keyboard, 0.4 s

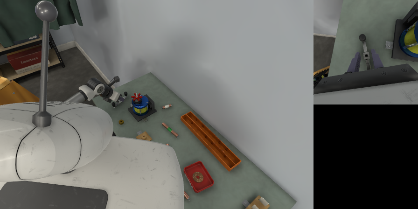R -223 792 769, 32 83 46, 83 -1 -56, 33. Camera 826, -1 74 67, 100 1 0

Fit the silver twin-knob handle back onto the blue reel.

> f10
